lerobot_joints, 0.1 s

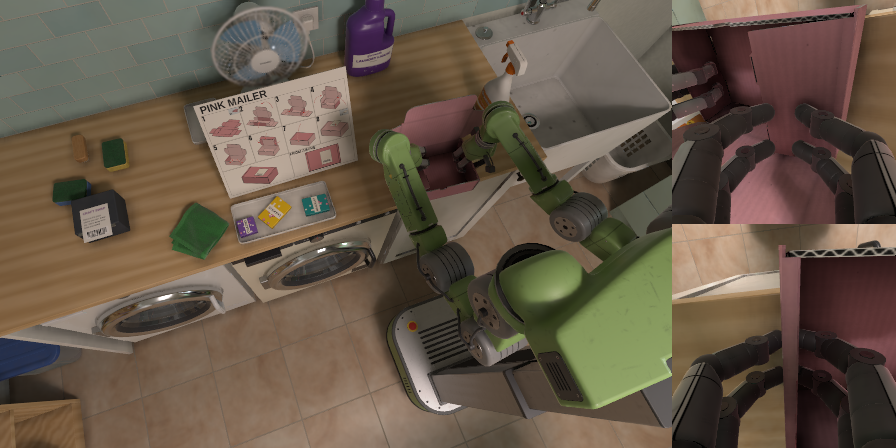R joints -17 -12 76 44 46 -131 -21, 515 -73 932, 7 -1 -100, 9 100 0, 3, tips 18 -5 143, 18 13 144, -18 13 144, -18 -5 143. L joints 6 -18 85 45 78 -129 -49, 535 119 1005, 17 -50 -85, 20 86 -46, 16, tips 19 16 147, 18 -16 147, -18 -16 146, -18 16 147. Torso joints 743. Base. Camera 64 549 2021, 34 -14 -93, -34 -94 2
{"right_j1.pos": -17.0, "right_j2.pos": -11.8, "right_j3.pos": 76.2, "right_j4.pos": 43.6, "right_j5.pos": 46.2, "right_j6.pos": -131.3, "right_j7.pos": -20.6, "right_grip.pos": 2, "right_thumb_x.pos": 18.1, "right_thumb_y.pos": -5.5, "right_thumb_z.pos": 142.7, "right_index_x.pos": 18.4, "right_index_y.pos": 13.2, "right_index_z.pos": 143.5, "right_middle_x.pos": -18.4, "right_middle_y.pos": 13.1, "right_middle_z.pos": 143.5, "right_ring_x.pos": -18.4, "right_ring_y.pos": -5.4, "right_ring_z.pos": 142.9, "left_j1.pos": 6.4, "left_j2.pos": -17.7, "left_j3.pos": 84.9, "left_j4.pos": 45.3, "left_j5.pos": 78.1, "left_j6.pos": -129.0, "left_j7.pos": -49.4, "left_grip.pos": 13, "left_thumb_x.pos": 18.9, "left_thumb_y.pos": 16.4, "left_thumb_z.pos": 146.6, "left_index_x.pos": 18.4, "left_index_y.pos": -16.1, "left_index_z.pos": 146.6, "left_middle_x.pos": -18.4, "left_middle_y.pos": -15.6, "left_middle_z.pos": 146.4, "left_ring_x.pos": -18.4, "left_ring_y.pos": 15.6, "left_ring_z.pos": 146.6, "t1.pos": 742.8, "forward.pos": 0.0, "left.pos": 0.0, "turn_left.pos": 0.0}

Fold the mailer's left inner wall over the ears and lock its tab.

{"right_j1.pos": -17.0, "right_j2.pos": -11.8, "right_j3.pos": 76.2, "right_j4.pos": 43.5, "right_j5.pos": 46.3, "right_j6.pos": -131.4, "right_j7.pos": -20.6, "right_grip.pos": 0, "right_thumb_x.pos": 18.1, "right_thumb_y.pos": 14.6, "right_thumb_z.pos": 129.9, "right_index_x.pos": 18.4, "right_index_y.pos": -15.9, "right_index_z.pos": 126.2, "right_middle_x.pos": -18.4, "right_middle_y.pos": -19.0, "right_middle_z.pos": 123.6, "right_ring_x.pos": -18.4, "right_ring_y.pos": 25.5, "right_ring_z.pos": 121.0, "left_j1.pos": 2.1, "left_j2.pos": -19.6, "left_j3.pos": 85.9, "left_j4.pos": 48.6, "left_j5.pos": 69.4, "left_j6.pos": -128.9, "left_j7.pos": -46.2, "left_grip.pos": 18, "left_thumb_x.pos": 18.9, "left_thumb_y.pos": 22.9, "left_thumb_z.pos": 148.3, "left_index_x.pos": 18.4, "left_index_y.pos": -16.9, "left_index_z.pos": 146.6, "left_middle_x.pos": -18.4, "left_middle_y.pos": -16.6, "left_middle_z.pos": 146.4, "left_ring_x.pos": -18.4, "left_ring_y.pos": 16.5, "left_ring_z.pos": 146.5, "t1.pos": 742.7, "forward.pos": 0.0, "left.pos": 0.1, "turn_left.pos": 0.0}
